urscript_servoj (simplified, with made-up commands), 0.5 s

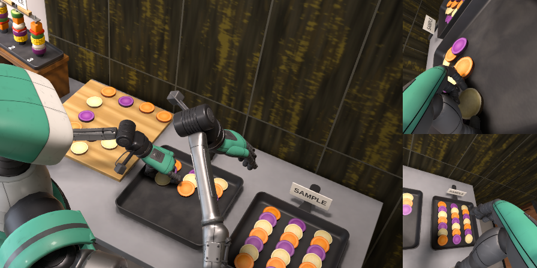R joints 102 52 -61 117 -103 103 -120, 436 -155 396, 0 0 -100, 100 0 0, 96, tips 15 -12 123, 21 106 124, 4 106 125, -13 107 122, -28 104 102. L joints 16 39 -28 111 38 -60 -18, 483 158 11, 22 14 -97, -66 75 -4, 31, tips 15 -15 110, 16 -78 110, 6 -45 63, -10 -43 56, -22 -42 51. Torso joints 320. Base. Camera -120 -788 1278, 44 58 -68, 85 -52 10
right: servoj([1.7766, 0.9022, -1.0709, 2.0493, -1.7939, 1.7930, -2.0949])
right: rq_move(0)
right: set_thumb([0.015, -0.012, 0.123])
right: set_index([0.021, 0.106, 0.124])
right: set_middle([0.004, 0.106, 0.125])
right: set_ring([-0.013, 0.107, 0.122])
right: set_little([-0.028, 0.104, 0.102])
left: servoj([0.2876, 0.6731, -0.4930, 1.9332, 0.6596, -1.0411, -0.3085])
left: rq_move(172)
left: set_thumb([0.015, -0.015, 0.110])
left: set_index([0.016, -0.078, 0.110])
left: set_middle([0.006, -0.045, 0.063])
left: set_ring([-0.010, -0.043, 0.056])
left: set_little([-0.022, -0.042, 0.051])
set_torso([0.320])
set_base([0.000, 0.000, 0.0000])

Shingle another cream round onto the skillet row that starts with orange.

left: servoj([0.2883, 0.6775, -0.4899, 1.9502, 0.6592, -1.0555, -0.2993])
left: rq_move(156)
left: set_thumb([0.014, -0.011, 0.118])
left: set_index([0.016, -0.083, 0.118])
left: set_little([-0.021, -0.041, 0.052])
set_base([0.000, 0.000, -0.0003])
